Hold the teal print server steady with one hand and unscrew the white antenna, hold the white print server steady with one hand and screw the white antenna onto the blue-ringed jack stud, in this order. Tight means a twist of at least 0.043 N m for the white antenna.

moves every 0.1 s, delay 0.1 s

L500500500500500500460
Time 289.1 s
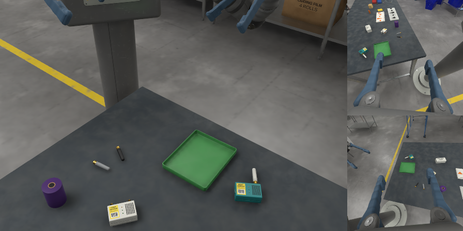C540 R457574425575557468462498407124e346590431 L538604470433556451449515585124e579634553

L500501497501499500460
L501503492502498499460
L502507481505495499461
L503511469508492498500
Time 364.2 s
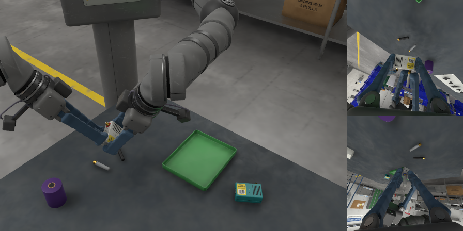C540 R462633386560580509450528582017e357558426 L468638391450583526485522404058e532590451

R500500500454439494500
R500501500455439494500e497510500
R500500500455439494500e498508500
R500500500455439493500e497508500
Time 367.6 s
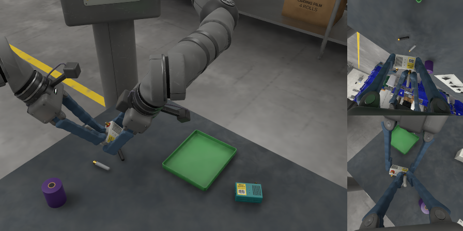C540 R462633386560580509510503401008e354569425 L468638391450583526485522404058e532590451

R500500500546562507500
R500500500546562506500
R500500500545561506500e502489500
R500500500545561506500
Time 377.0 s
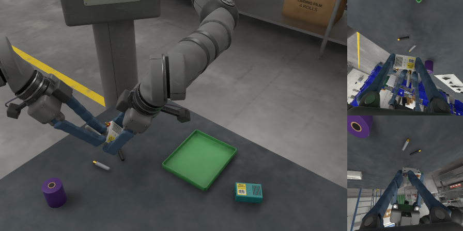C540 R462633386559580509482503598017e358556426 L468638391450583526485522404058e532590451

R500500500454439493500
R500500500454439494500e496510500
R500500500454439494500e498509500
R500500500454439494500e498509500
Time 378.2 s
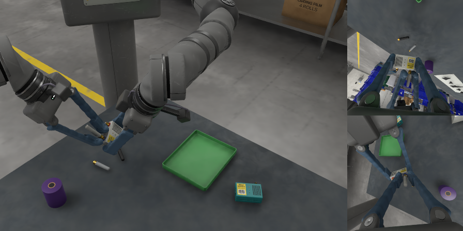C540 R463633386559580508478525406017e354568425 L468638391450583526485522404058e532590451

R500500500454439493500
R500500500454439493500
R500500500454439494500
R500500500454439494500
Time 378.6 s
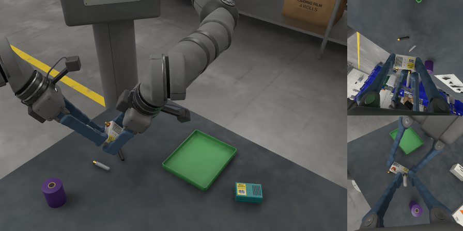C540 R462633386560580508546474415017e354570426 L468638391450583526485522404058e532590451

R500500500455439494500
R500500500457442494483
R500500500468457496500
R500500500482475498500
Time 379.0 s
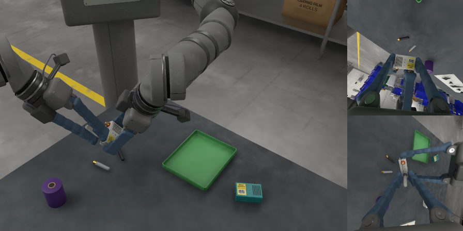C540 R462633386560580508580442485017e353573426 L468638391450583526485522404058e532590451

hold
R500500500
hold
hold
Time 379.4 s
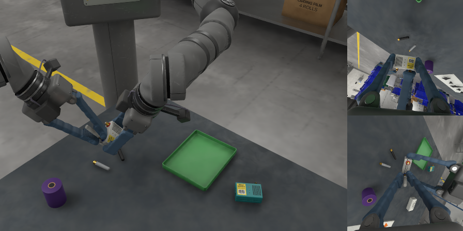C540 R462633386559580509579440512008e354573425 L468638391450583526485522404058e532590451

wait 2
R500500500514520502500e500495500
R500500500529539504500e500494500
R500500500541555505500e500493500
R500500500544560506500
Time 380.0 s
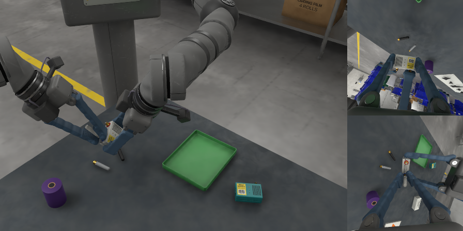C540 R462633386559580508580441491008e354572425 L468638391450583526485522404058e532590451

R500500500545561506500
R500500500545561506500
R500500500546561506500
R500500500546561507500
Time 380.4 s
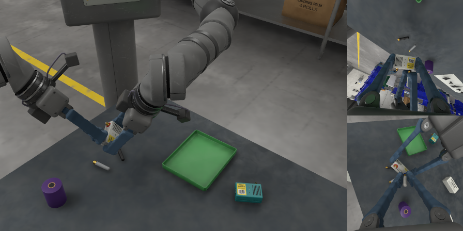C540 R463633386560580508550471419008e354570425 L468638391451583526485522404058e532590451

R500500500546561507500e502491500
R500500500545561507500e501490500
R500500500545561507500e501490500
R500500500545561507500e501491500
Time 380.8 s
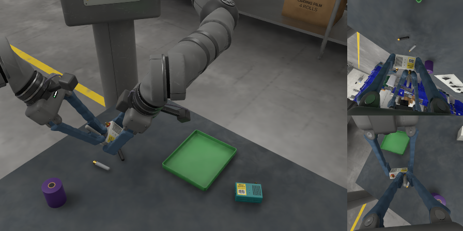C540 R463633386559580509484523404008e354568425 L468638391450583526485522404058e532590451

R500500500545562506500e501490500
R500500500545562506500
R500500500546561507500
R500500500546561507500
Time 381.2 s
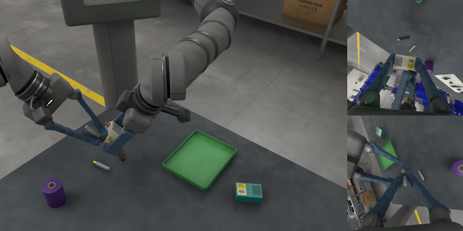C540 R463633386560580508429557459008e355565425 L468638391450583526485522404058e532590451

R500500500546561507500
R500500500545561507500
R500500500545561506500e504486501
R500500500546561506500
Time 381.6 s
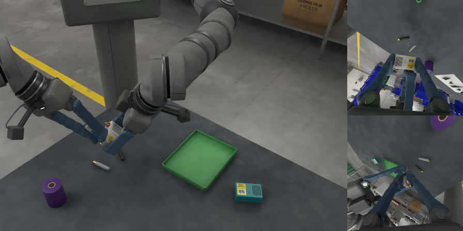C540 R462633386559580508426550544008e356562425 L468638391450583526485522404058e532590451

R500499500546561506500
R500499500546561507500
R500500500546561507500
R500500500543558507510
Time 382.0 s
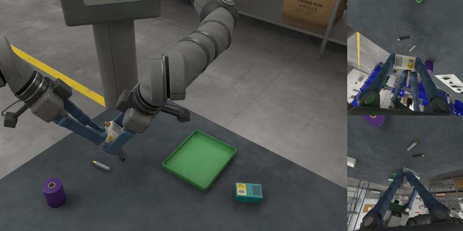C540 R462633386560580509477507597008e357557426 L468638391450583526485522404058e532590451

R500500500532543505509
R500500500518524503500
hold
hold
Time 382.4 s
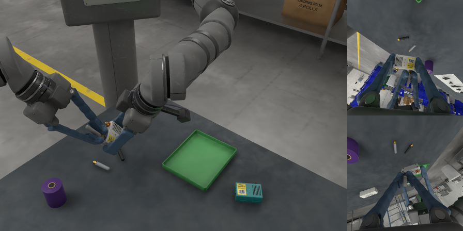C540 R463633386559580508530468590008e359553426 L468638391450583526485522404058e532590451

R499500499500501500500
R500500500
hold
hold
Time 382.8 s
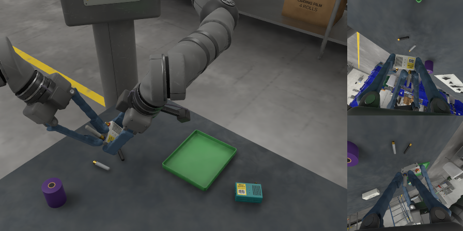C540 R463633386559580508532467589017e359553426 L468638391450583526485522404058e532590451

hold
hold
R500500500486480498500
R500500500471460496500
R500500500459445494500
